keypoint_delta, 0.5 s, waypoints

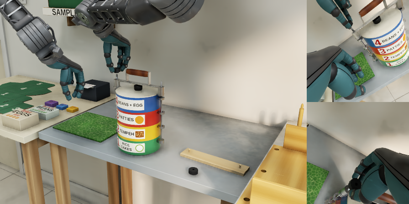R -124 260 1108, 0 100 0, 66 0 75, 21, tips 15 27 124, 24 64 126, 7 63 125, -10 42 60. L -253 322 999, 0 100 0, -53 0 -85, 16, tips 15 -31 124, 24 -62 125, 6 -62 125, -10 -40 66. Base. Camera 1294, 0 33 95, 100 0 0

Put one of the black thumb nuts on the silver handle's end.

R500516500510499512491499490t501507499i500496499m500497499r500500500 L500500500502500504498500496t500500500i500500499m500500500r500500500 B500500500
